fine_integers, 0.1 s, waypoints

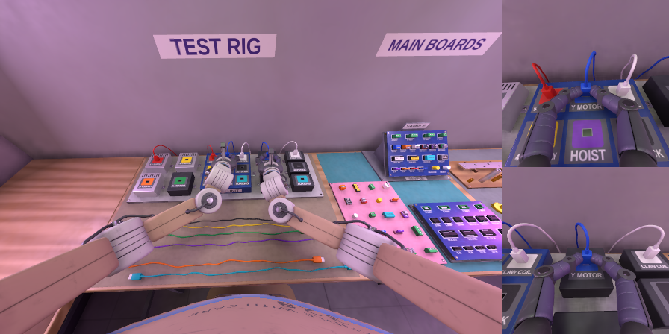R 609 -71 875, 95 0 -33, 0 -100 0, 9, tips 0 -11 145, 0 15 146. L 610 102 874, 89 3 -45, 3 -100 -1, 9, tips 0 14 146, 0 -11 146. Base. Head 0 48. Camera 96 0 1375, 67 0 -74, 0 -100 0
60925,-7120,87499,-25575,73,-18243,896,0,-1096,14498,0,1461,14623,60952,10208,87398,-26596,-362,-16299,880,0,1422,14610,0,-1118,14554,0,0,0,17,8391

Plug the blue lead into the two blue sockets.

61002,-7210,87040,-25742,72,-18009,96,0,2404,11998,0,-3739,10323,60929,10261,86968,-26812,-358,-15937,0,0,-2578,11810,0,3982,9754,28,-31,-4,66,8380
